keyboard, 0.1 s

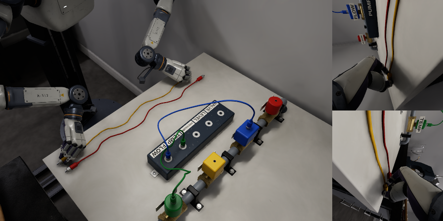R -352 795 452, -56 60 -56, 70 0 -71, 5, tips 15 32 125, 15 59 127, 6 43 74, -10 40 66, -21 40 60. L 93 796 875, 59 60 54, -67 0 74, 5, tips 15 -33 124, 15 -62 127, 7 -44 74, -10 -40 66, -21 -39 59. Base. Camera 807, 0 76 64, 100 0 0

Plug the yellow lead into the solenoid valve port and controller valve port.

R> x5 thumb 1 6 -2 index 1 -5 -3 middle 0 0 -2 ring 0 0 -1 little 0 0 -2 L> x5 index 1 2 0
